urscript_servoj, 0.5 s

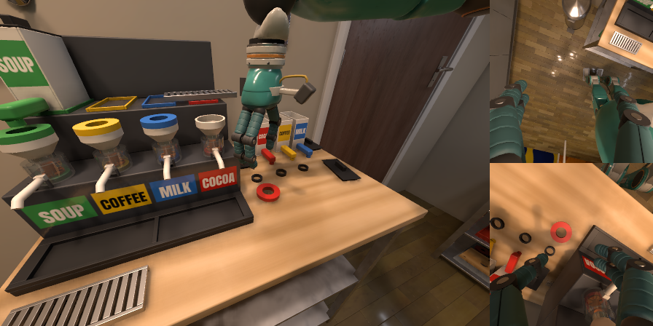R joints 65 74 -57 120 84 -86 -48, 395 -263 134, 0 1 -100, -29 96 1, 69, tips 0 -44 145, 12 43 146, -12 42 146. L joints 60 116 -21 131 -54 95 -44, 265 339 361, 0 0 -100, 0 -100 0, 126, tips 0 75 145, 12 -74 147, -12 -74 147. Torso joints 472. Base. Head -38 31. Camera 179 -55 286, 67 -52 -52, -61 -79 0
servoj([1.1370, 1.2978, -0.9989, 2.0873, 1.4606, -1.4932, -0.8317]) # right
rq_move(115) # right
set_thumb([0.000, -0.044, 0.145]) # right
set_index([0.012, 0.043, 0.146]) # right
set_middle([-0.012, 0.042, 0.146]) # right
servoj([1.0510, 2.0163, -0.3708, 2.2931, -0.9384, 1.6632, -0.7723]) # left
rq_move(0) # left
set_thumb([0.000, 0.075, 0.145]) # left
set_index([0.012, -0.074, 0.147]) # left
set_middle([-0.012, -0.074, 0.147]) # left
set_torso([0.472])
set_base([0.000, 0.000, 0.0000])
set_head([-0.6612, 0.5471])

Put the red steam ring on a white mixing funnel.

servoj([0.9887, 1.3042, -1.0602, 2.0341, 1.3211, -1.3450, -1.0033]) # right
rq_move(114) # right
set_middle([-0.012, 0.043, 0.146]) # right
servoj([1.0508, 2.0152, -0.3707, 2.2930, -0.9393, 1.6643, -0.7719]) # left
set_base([0.000, 0.000, 0.0001])
